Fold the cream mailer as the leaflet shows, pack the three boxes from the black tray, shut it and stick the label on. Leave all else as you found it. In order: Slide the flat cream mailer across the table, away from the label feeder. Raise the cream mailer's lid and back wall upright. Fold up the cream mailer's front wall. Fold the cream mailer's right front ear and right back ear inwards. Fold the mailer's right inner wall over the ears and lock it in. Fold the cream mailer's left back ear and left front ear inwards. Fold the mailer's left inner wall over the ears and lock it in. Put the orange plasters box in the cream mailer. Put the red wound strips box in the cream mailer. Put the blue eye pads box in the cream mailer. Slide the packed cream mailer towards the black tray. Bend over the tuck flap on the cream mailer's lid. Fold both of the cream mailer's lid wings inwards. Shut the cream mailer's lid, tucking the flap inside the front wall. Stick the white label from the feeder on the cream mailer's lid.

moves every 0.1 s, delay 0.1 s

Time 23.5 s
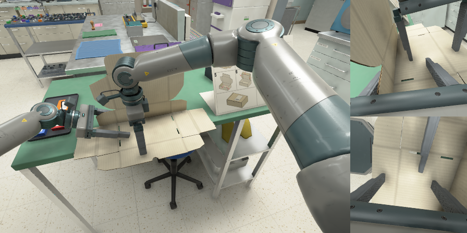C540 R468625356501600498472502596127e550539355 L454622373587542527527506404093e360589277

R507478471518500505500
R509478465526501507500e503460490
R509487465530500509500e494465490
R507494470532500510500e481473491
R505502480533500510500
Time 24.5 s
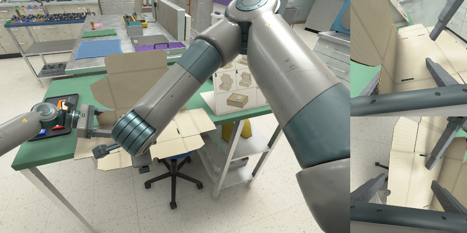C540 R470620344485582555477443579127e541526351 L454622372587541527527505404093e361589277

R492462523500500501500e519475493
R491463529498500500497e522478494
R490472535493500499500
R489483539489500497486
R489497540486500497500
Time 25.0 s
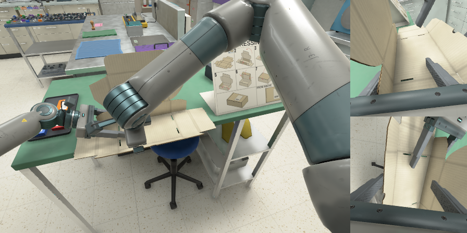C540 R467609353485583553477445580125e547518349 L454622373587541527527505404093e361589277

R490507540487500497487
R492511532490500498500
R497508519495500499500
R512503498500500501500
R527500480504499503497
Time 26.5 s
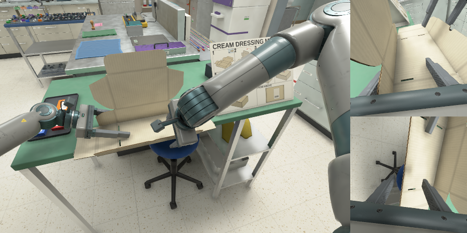C540 R498618356475584548477447581075e590530347 L453622372587541527527505404093e360589276

R548502516
R528501508
hold
R503499501
hold
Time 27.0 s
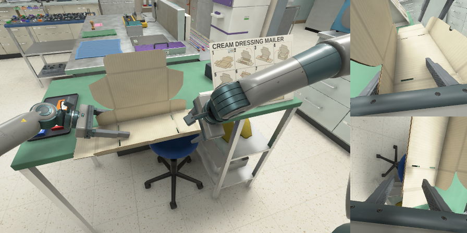C540 R515619362475584548476447581075e611533337 L453622373587541527527505404093e360589277

hold
R500493513501500500500
R498486525502499501500
R492479535
R485476535e489485502
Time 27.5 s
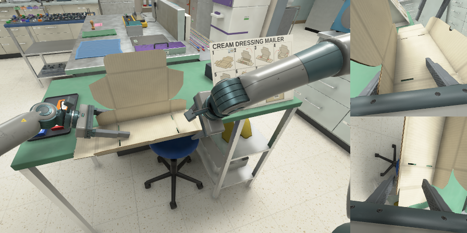C540 R515617366475584549476446581075e612532337 L453622372587541527527505404093e360589277

R474477529e475481509
R465479521
R458486508
R456493496
R459502483e454494519
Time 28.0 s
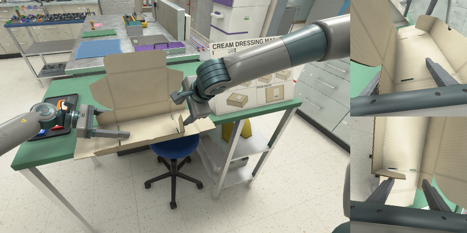C540 R505609375475583549476446580075e604526340 L453622372587541527527505404093e360589277

R464508474
R475510474
R486508481
R502500501
R516491520
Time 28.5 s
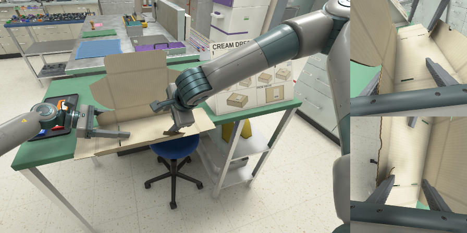C540 R494612368475583549476446580075e589525346 L454622373587541527527505404093e361589277

R532487532e538500484
R543489533500500500492e547502480
R547495532498500500500e548505479
R545500532495499499481
R540505534492499499500
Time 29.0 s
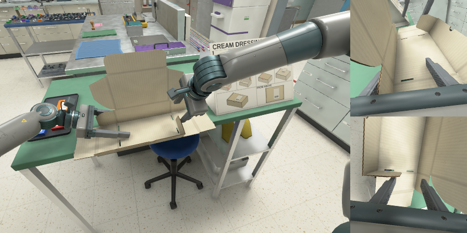C540 R506609378475584548476446581053e602526340 L453622372587541527527505404093e360589277

R534509537489499498475
R528511539488499498500
R523512542488499498486
R513511546489500498500
R503511550491500498492e473507517
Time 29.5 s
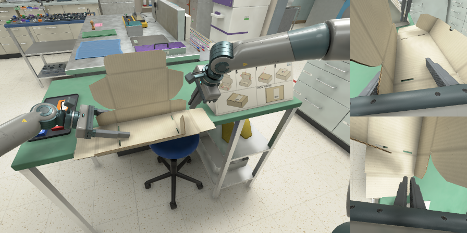C540 R518613393476591535473459587007e610529337 L453622372587541527527505404093e360589277

R493510553492500498500e461508523
R487509552494500498500e456509524
R488506539496500499500
R492503523
hold
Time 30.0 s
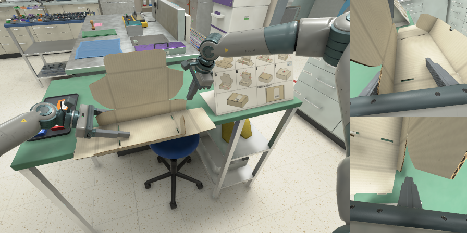C540 R516616411478594525472469591000e598532344 L454622372587541527527505404093e360589276

hold
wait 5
R500499499
hold
hold
R487500493492498506500
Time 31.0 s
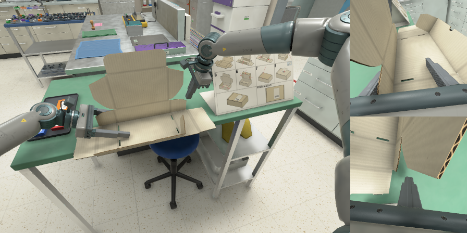C540 R515616413478594526473469591000e596532345 L453622372587541527527505404093e360589276

R475501486484496512500
R468502477480496516500
R471501470483496515500
R484500465492497513500
R497499461501497510500
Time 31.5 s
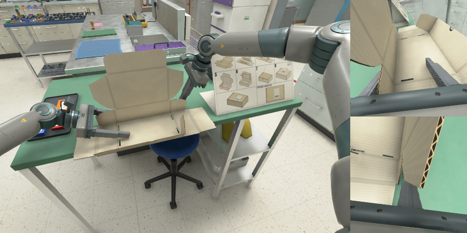C540 R507617406464593508473482594000e595538347 L454622372587541527527505404093e360589276

R502500459509498509500e542501480
R498500458513498509500e540497479
R488500459515499508500
R477499462515500506500
R467499468515501502500
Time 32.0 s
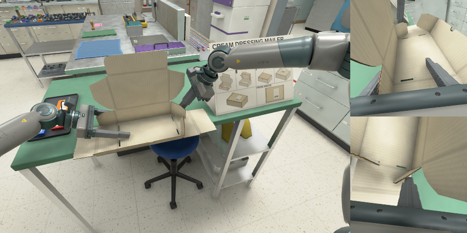C540 R505617392453587518474467590000e608539340 L454622372587542527527506404093e360589277

R460499478514502499500
R456499491514503497500
R455499503513503496500
R463499510511503497500
R476499509
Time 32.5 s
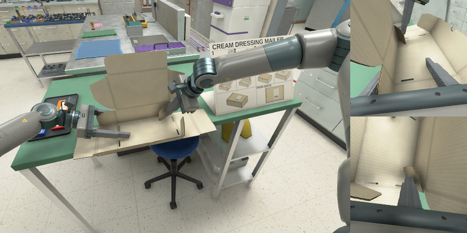C540 R491617387456583535475451584000e601535344 L454622372587541527527506404093e360589277

R501499499500500501500e500498499
R524499488493497503500
R544498487487496505500
R554499490483495506510
R558496493482495508508
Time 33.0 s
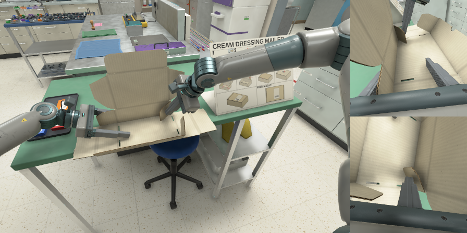C540 R495617385454583531475454585000e601534343 L454622372587541526527505404093e361589277

R558494492481494510522
R558492488481494512500
R558491484482494512540
R557494479482495512500
R556499475483496510522
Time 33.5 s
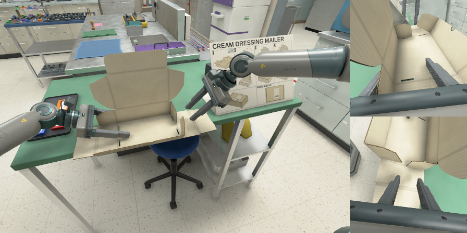C540 R517615381442581508473472592046e623543331 L453622372587541527527505404093e360589277

R554507471484497508500e535521468
R552512469486498506522
R551517467487498504500
R551520467487499503537
R551521467487499503500
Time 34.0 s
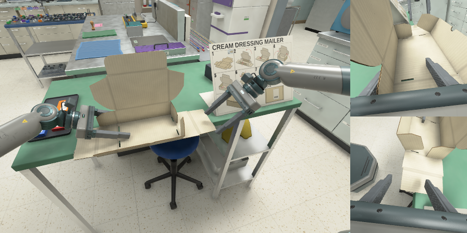C540 R538620371434575490472488595104e638553317 L453623372587541527527505404093e360590277

R548519468488499503500
R535514476491499502500
hold
hold
hold
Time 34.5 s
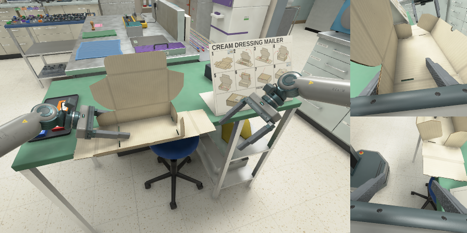C540 R552626362432571481472499596127e645558307 L453623372587541527527505404093e360590277

R500500498
hold
R498502498
R492514494500501500500
R484526488500502500500
R475528485
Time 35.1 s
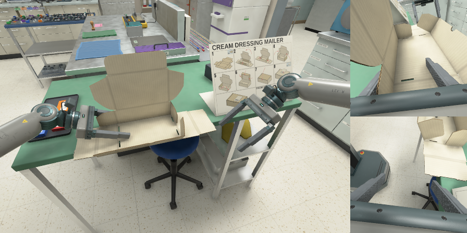C540 R551628360432571480472500596127e646558307 L453623372587541527527505404093e360590277

R470519485500502500500
R473495490
R480473494502501500500
R484458497505501501500
R481451497509500502500e504488493 Le500502500
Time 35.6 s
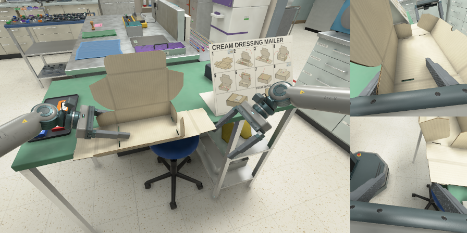C540 R543630357432571483475499597127e644559308 L453623372587541527527505404093e360590277

R476452497512499503500
R470456497515499502500
R467464496518500497500
R466472496521502491500
R465480495523505483500
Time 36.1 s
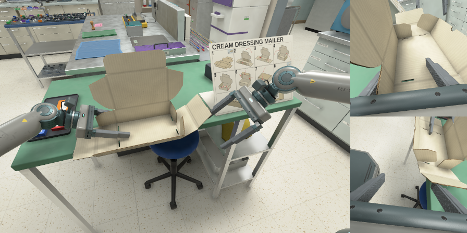C540 R533613356431573496475482595127e646555306 L453623373587541527527505404093e360589277

R464485497524507478500
R463488500525510475500e455456550
R462489504526512475500
R460491508527514475500
R457492510526516478500e401459573
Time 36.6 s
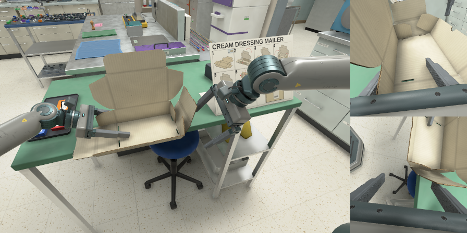C540 R520608355457587526476461589127e634542320 L453622373587541527527505404093e360589277

R460494510519519487500e407477562
R464496508511523498500e424492546
R470498506505526506500
R474499504502527510500
R475500504501527511500
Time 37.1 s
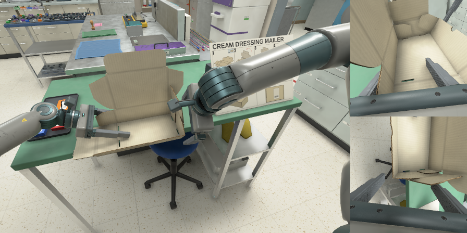C540 R507607359479583551494447584127e603532341 L454622372587541527527505404093e360589277

R476500504500526511500
R482499506498520508500
R488498508496512504500
R493496510496506502500
R494495510496503501495e499496500 L500512496502500504497
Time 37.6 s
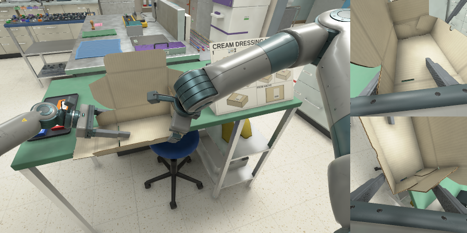C540 R500607361486582555524449583127e589533348 L454622372587541527527505404093e361589277

R494495511498502501500e499496500 L501512496502500504497
R495495511500502502493
R496496508
R497497505501500500497
R493499501501492495500
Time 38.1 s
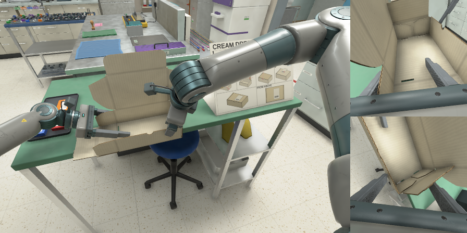C540 R498605365486583553527451583113e588532348 L454622372587542527527505404091e360589277

R487501498500483489490
R484504497495477485490
R484508497488476484486
R487512497479479484500
R491515498473484486493e483502505
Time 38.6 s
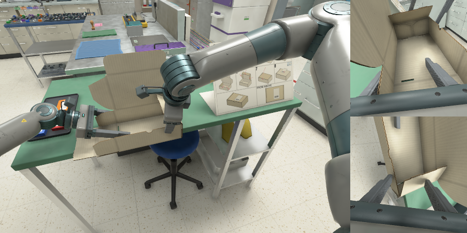C540 R494606364489588546501454589089e584530349 L454622372587542527527505404091e360589277

R494516498468491489500e482506506
R498516499467496491500
R501516499472494492500
R504518499480488493500
R507521500488479494500
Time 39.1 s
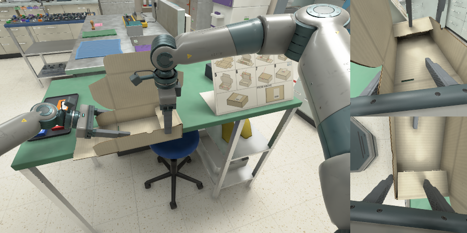C540 R492612364499600508485492599082e578531351 L454622372587542527527505404091e360589277

R510524500494474496497
R509528500497475498500
R509529499499478501505
R512523498499477502500
R517516497499472501520
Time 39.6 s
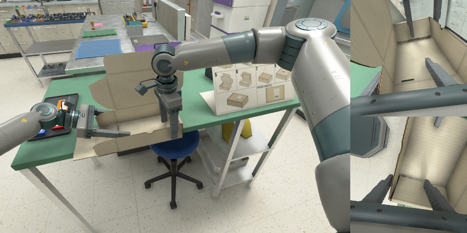C540 R495620364501600500457500590084e577538352 L454622372587542527527505404090e360589277

R519508500500468501500
R517505503500465500500e513506498
R514503509500464500500e510504498
R510502512500464499490
R506502515500464499500
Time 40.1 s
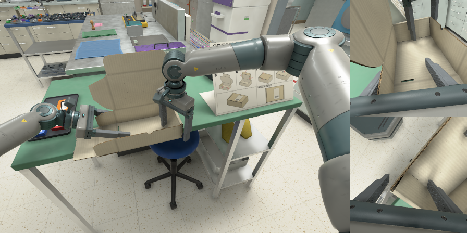C540 R500624365500600500423500564105e583542352 L454622372587542527527505404090e360589276

R502501517500464499476
R500501517500464500500
R498501516500463500463
R497501515500463500500
R496500514500463500487
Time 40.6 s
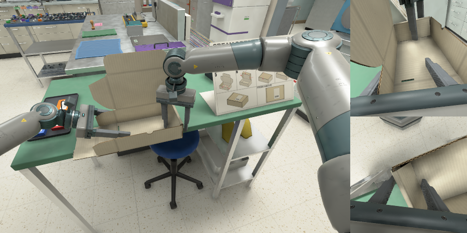C540 R501624371500600500402500521068e583544352 L454622372587542527527505404090e360589276

R495500513501464500500e490503503 L500512497502501503500
R495500511501466500486e489501503
R498500508501474500500
R502500506500485500476
R506500504
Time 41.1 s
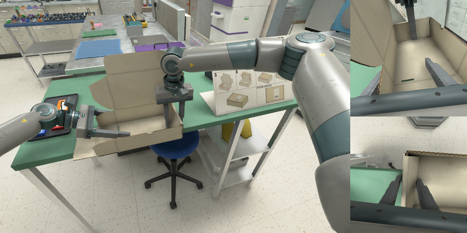C540 R499625375500600500403500477031e581545353 L454622372587541526527505404090e361589277

R508500503500498500490
R506500502501500499490
R505500502501501498491
R503501501501501498494
R501501500500501499495
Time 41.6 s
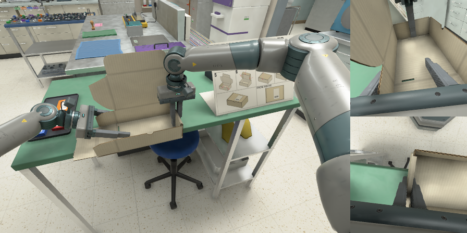C540 R501625376500600500404500473009e582546353 L454622372587541527527505404090e360589277

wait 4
R501506500
R501511500
R501516500
R501521500
R501522500
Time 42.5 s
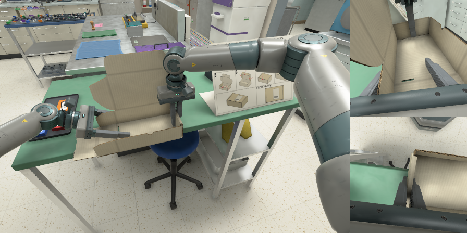C540 R501625377500600500404500472008e582546353 L454623373587541527527505404091e361590277

R501521500500502500506 L501512498
R501511500
R501498499499502500526
R499482499
R492469497
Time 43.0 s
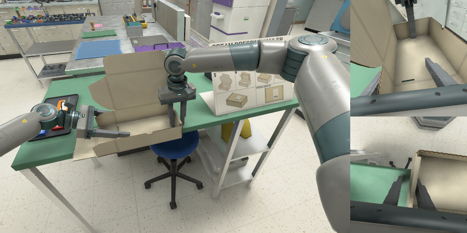C540 R502626377500600500404500473035e582547353 L453622372587541527527505404090e360589277

R494466497
R498476497
hold
hold
hold
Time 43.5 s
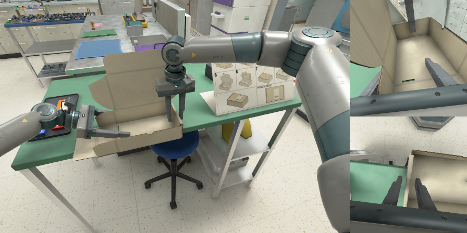C540 R500617376500600500404500474035e582542352 L454622372587541526527505404090e361589277

hold
R501472500500501500491e499483497
R503450500500500500479
R502450500
R502469499500500500492
R501491500
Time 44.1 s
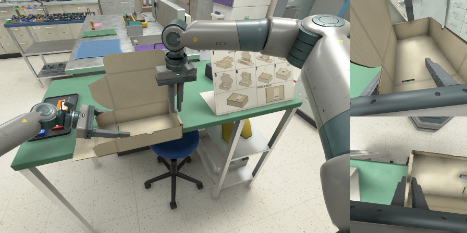C540 R501605376500600500403500474003e582536351 L454622372587541526527505404091e360589277

R501502500500500500495
R500508500
R500511499
R500513499
R500514500
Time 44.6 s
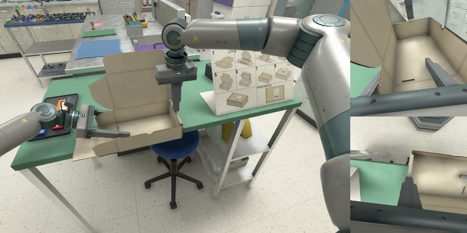C540 R501606376500600500403500474000e582536351 L454622372587541526527505404090e360589277

R500515500
R501516500
R501516500
R501516500
hold
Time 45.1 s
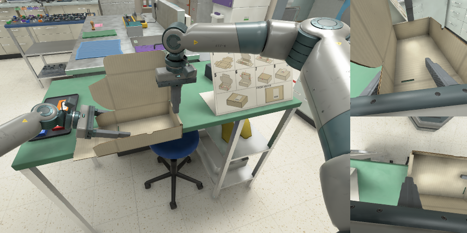C540 R501608377499600501403499474000e582538352 L454623373587541527527505404091e361589278

hold
hold
R500495499499503500500 L500510498
R497478497498506501510 L500508498
R491475492497515505507 L500507498
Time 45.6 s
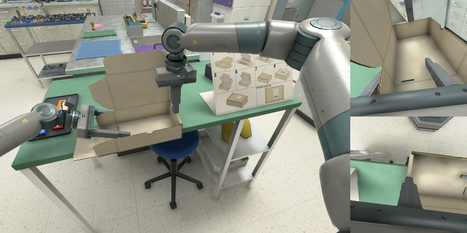C540 R501608377500600500403500475000e582538352 L454622372587541526527505404090e361589277

R485477487496524510509e508492496 L500505498
R482489482494532513500e514499496 L500504497
R480497482493536514517 L500502498
R479501482492537515500 L500501498
R478502482492537515511 L499499499
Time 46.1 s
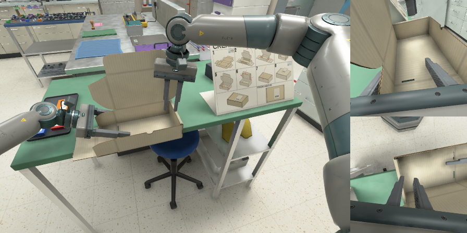C540 R495602371486599496401486509025e585535349 L454622372587542527527506404090e360588276

R478502482492537515500 L497495500
R479503483491537515510 L494490501501500502509
R478507485489536514500e512511498 L485486500499502505500
R478511488486536512506 L476486497498504508506
R476517492483534510500 L467489494496506511500
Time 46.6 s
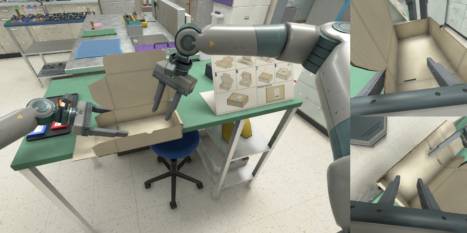C540 R486604365466594497421473556053e592539348 L451619372585545526525507404105e359586276

R476522494479533509503 L462493491495507514504
R475526496477532508500 L463495489495509516500
R475527498476531508503 L466497489496509517504
R477527499477528507500 L471498489498510518500
R480526500481524506500 L475500490499511519503e506471513
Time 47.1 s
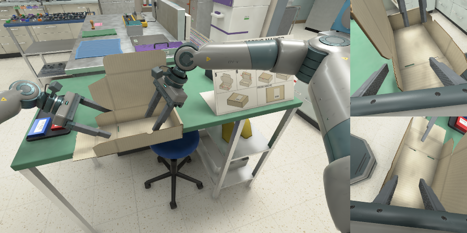C540 R477612364453587489456487589058e592546349 L438617369578561515514506401113e358575278

R485526501486517504500 L477501491500511519500e507472513
R491526502 L478501492500511519506e509474515
R495526502496505501500 L477501492500511519500e509476513
R498524503 L478500492500511518500e509479512
R499517502 L484499494500508513500e508483511
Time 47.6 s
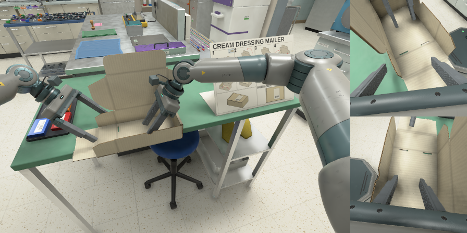C540 R472623365447583485473500596058e590555350 L429618366562578505498507400122e359565281

R500510501
L496500498
hold
hold
hold
